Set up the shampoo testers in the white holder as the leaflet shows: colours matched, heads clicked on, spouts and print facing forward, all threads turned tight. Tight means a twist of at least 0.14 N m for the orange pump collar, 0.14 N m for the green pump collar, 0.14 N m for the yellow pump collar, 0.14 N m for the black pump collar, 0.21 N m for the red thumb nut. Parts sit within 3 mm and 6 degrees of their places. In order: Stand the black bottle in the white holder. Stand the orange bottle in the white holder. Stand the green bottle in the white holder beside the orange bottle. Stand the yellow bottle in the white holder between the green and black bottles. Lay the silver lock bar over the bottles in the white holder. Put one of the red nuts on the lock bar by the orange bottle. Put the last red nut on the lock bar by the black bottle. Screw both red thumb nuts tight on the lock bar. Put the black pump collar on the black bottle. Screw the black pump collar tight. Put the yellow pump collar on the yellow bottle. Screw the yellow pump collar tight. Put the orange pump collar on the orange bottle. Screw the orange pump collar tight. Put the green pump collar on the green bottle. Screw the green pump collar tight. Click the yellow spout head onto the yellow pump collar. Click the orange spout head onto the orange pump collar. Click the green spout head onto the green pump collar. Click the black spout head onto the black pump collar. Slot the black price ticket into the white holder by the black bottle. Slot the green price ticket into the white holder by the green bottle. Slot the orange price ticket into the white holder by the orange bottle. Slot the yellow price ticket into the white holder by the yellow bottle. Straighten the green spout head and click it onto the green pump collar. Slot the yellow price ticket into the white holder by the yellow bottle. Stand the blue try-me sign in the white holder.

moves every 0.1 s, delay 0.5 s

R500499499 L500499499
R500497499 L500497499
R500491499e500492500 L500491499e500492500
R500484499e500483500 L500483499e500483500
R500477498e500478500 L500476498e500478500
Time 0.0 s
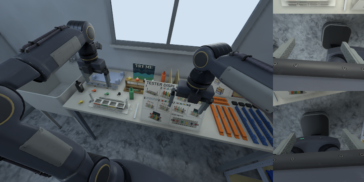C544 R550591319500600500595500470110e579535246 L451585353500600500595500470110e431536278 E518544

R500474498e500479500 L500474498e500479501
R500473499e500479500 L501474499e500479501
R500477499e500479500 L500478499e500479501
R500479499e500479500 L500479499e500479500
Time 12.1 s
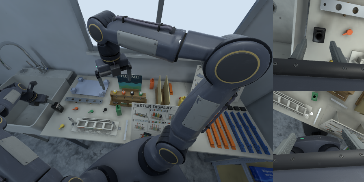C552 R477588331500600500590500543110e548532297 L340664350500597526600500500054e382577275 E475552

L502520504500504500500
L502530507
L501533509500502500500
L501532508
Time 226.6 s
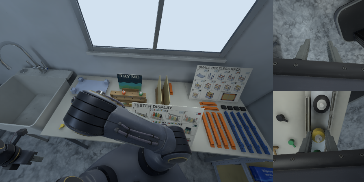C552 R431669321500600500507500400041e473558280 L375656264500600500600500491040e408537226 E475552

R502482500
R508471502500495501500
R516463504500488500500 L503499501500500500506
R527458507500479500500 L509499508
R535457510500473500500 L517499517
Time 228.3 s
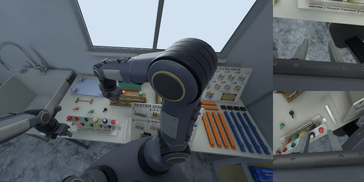C552 R472626334499600500591501458041e525530288 L403656298500600499600500491046e404540245 E475552

R553516516500470499500 L537500540
R551518516500470499500 L536500540
R552522516500469499500 L536500541
R551523516501468500500 L536501541
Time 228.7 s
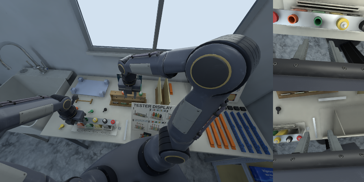C552 R496629342499600500600501501041e542530291 L418657315500600499600500491046e406544260 E475552

R551525515500468500500 L537501542
R548524514500469500500 L537500541e520521534
R540520512501474499500 L537500541
R529514508501481499500 L536500541
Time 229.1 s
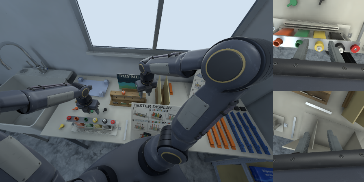C552 R517637349500600500590500543041e549532294 L433657333500600499600500491046e412549276 E475552

R515507504501490499500 L537500541
L535500540
L535500540
R499498498500500500500 L535500540
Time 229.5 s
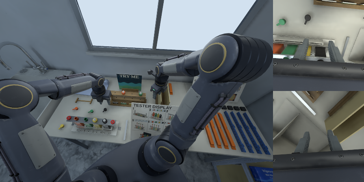C552 R537647355499600500564501577041e548533300 L448657350500600499600500491046e421557290 E475552

L529500532
L520500523
L509499512
hold
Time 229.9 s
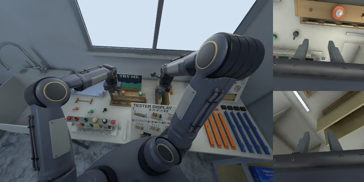C552 R541649357500600500557500582041e548534302 L464658368500600499600500491046e434569302 E475552

L499499499
hold
hold
hold
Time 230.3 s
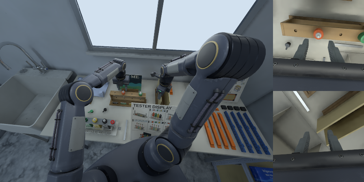C552 R541648356500600500557500582041e548534301 L473658379500600499600500491046e444580309 E475552

R499499498 L498499498
R498499498
L498499498
hold
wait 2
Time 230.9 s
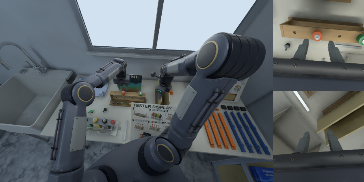C552 R541648356500600500557500582041e548534301 L473658379500600500600500491046e444579308 E475552

L499507499
L499515500
L499521500
L500523499
L499522498
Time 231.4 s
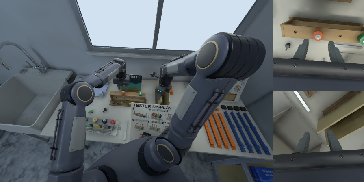C552 R540648356500600500557500582041e548534301 L473658379500600500600500491046e444579308 E475552

L499519499
L499510499
hold
hold
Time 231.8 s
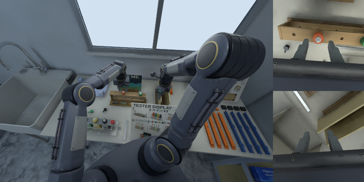C552 R540648356500600500557500582041e548534301 L472665379500600500600500491046e444583310 E475552

L500499499501500500476
hold
hold
hold
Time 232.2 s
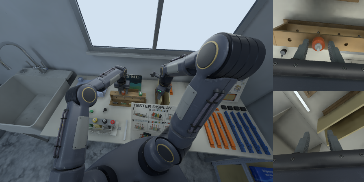C552 R540648356500600500557500582041e548534301 L472671379500600500600500491046e444586311 E475552

hold
hold
hold
L499499498500500500490
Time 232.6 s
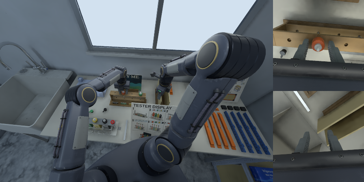C552 R540648356500600500557500582041e548534301 L472671379500600500600500491030e444585311 E475552

hold
hold
L500499499
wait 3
L499492499
L499483499
L500473498
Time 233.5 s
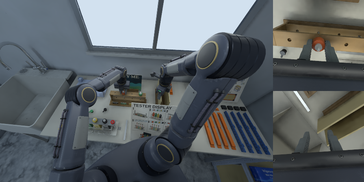C552 R540648356500600500557500582041e548534301 L472671379500600500600500491029e444585311 E475552

L500467498
L500465498
L498464498
L494466495500494500500
L488471490500486500500e489483492
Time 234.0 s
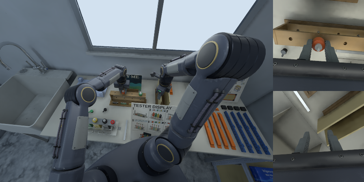C552 R540648356500600500557500582041e548534301 L472665379500600500600500491029e444582310 E475552

L478481483499474500500
L470491477499465500500
R499499499 L467496475500461500500
L467496474500460500500
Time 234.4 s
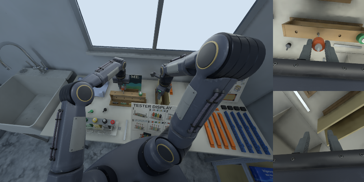C552 R540648356500600500557500582041e548534301 L472652379500600501600500492029e443575307 E475552

L466496474500459500500
L466496474500459500500
L466496474500459500500
L467497474500460500500
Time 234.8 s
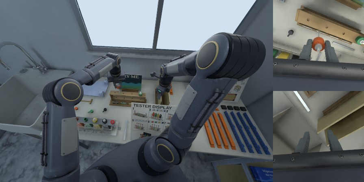C552 R540648356500600500557500582041e548534301 L461646371499600500592500539029e435565300 E475552

L467497474500460500500
L467496475500460500500
L467495475500460500500
L467496474499460500500
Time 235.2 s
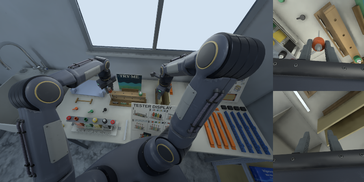C552 R540648356500600500557500582041e548534301 L447644360500600500554500584029e429554290 E475552

L467496474499460500500
L467496475500460500500
L467496475500460500500e493490482
L468497474500461500500e493492483
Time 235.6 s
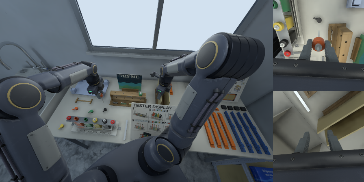C552 R540648356500600500557500582041e548534302 L435643351500600500506500600029e426547281 E475552

L466497474500460500500e495492483
L467496475500460500500e497493485
L467496474499459501500e497494486
L469497475499461501500e497495487
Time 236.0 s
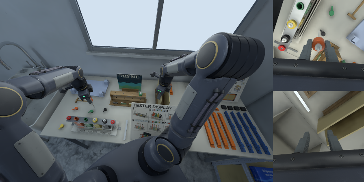C552 R540648356500600500557500582041e548534302 L421642341500600500449501586029e424542273 E475552

L473497479500467500500e498496490
L480497485500477500500e499497494
L490498492500488500500
hold
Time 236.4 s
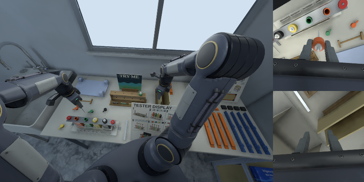C552 R540648357500600500557500582041e548534302 L407641331501600500410501544029e422539266 E475552

hold
hold
L500500499500500500500
hold
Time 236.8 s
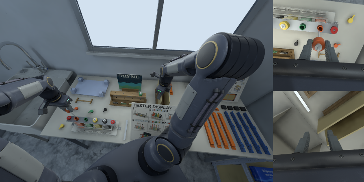C552 R540648357500600500557500582041e548534302 L397640323501600500400501503029e421538263 E475552

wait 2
L500502499
L500506499
L500514499
L500522499
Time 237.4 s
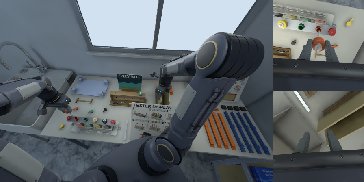C552 R540649357500600500557500582041e548534302 L397640323501600500400501502029e421538263 E475552

L500529499
L501532499
L501532499501500500500
L500530499
L500525499
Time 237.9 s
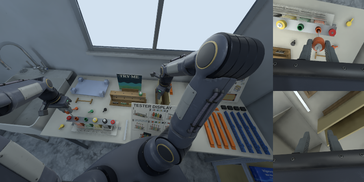C552 R540649357500600500557500582041e548534302 L397644323501600499400501502029e421540266 E475552

L500517499
L500510499
hold
hold
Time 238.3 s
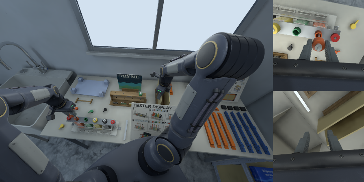C552 R540649357500600500557500582041e548534302 L397658323501600500400501502029e419544274 E475552

hold
hold
hold
L500498499
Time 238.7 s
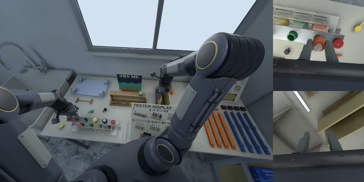C552 R540649356500600500557500582041e548534302 L397665323501600500400501502029e418547277 E475552

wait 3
L501500499
L501502499
L500503498
L500504498
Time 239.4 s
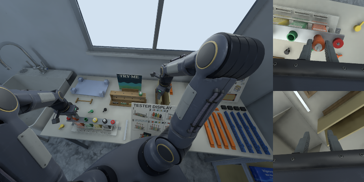C552 R540649356500600500557500582041e548534302 L397664323501600500400501502029e418546276 E475552

L500504499
L500504499
L500502499
L500499499
hold
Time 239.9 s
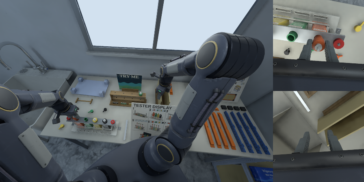C552 R540649356500600500557500582041e548534302 L397665323501600500400501502029e418547277 E475552

hold
hold
hold
hold
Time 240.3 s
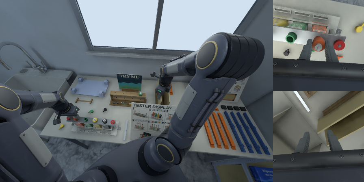C552 R540649356500600500557500582041e548534302 L397667323501600500400501502029e418547278 E475552

L500499499500504500500
L500500499500524501500
L500500499500547501500
L499500499500559501500
L499500499500560500500
L499500499501562500500
L499500499501562500500
L499500499501560500500e480506490
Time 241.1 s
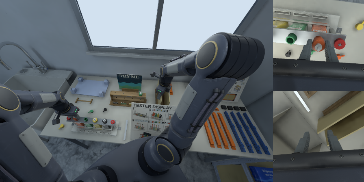C552 R540649356500600500557500582041e548534302 L397667323500600500406500535029e415548276 E475552

L499500500500562500500
L499500500500560500500
L499500500501561500500
L499500499501562500500
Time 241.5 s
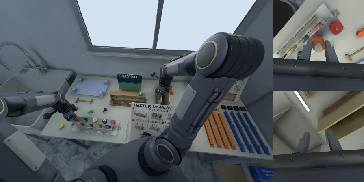C552 R540649357500600500557500582041e548534302 L397667323500600500457500590029e408549273 E475552

L499500499501561500500
L500500499500561500500e481509492
L500500499500561500500
L500500500500561500500
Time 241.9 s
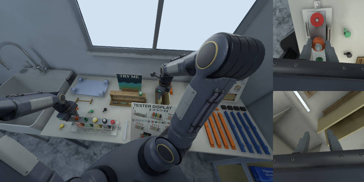C552 R540648357500600500557500582041e548534302 L397667323500600499544501590029e401551269 E475552

L500500499500561500500
L500500499500560500500
L500500499500562500500
L500500499500561500500
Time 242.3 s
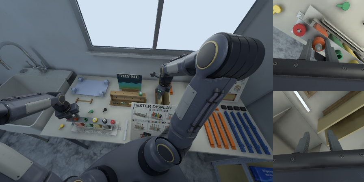C552 R540649357500600500557500582041e548534302 L397667323500600500597500522029e393555266 E475552

L500500499500562500500
L500500499500561500500e485514494
L500500499500562500500
L500500499500562500500
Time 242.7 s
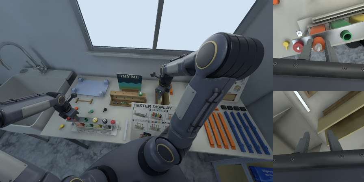C552 R540649357500600500557500582041e548534302 L397667323500600500579500439029e388559263 E475552

L500500499500561500500
L500500499500561500500
L500500499500562500500
L500500499500561500500e488515495
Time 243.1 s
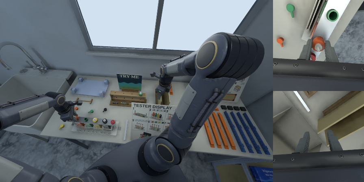C552 R540649356500600500557500582041e549534302 L397667323500600500490500400029e382564260 E475552

L500500499500558500500
L500500499500537500500
L500499499500514501500
hold
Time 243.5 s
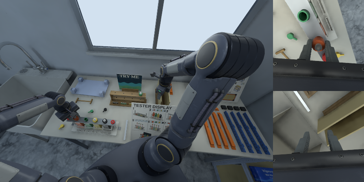C552 R540649357500600500557500582041e548534302 L397667323500600500417500444029e378568259 E475552

hold
L500499499500500500511
hold
hold
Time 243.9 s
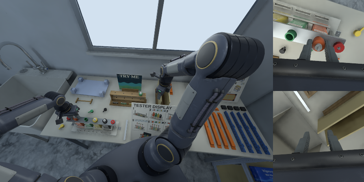C552 R540649357500600500557500582041e548534302 L397667323500600500400500495029e375572257 E475552

hold
hold
L500500499
L500500499500487500500
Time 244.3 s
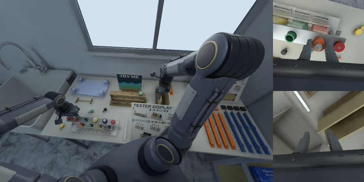C552 R540649357500600500557500582041e549534302 L397667323501600500400501496029e375572257 E475552

L500499499500464500500
L501498499501447500500
L501499499500441501500e509489504
L501499499500440500500
L500499500500439500500
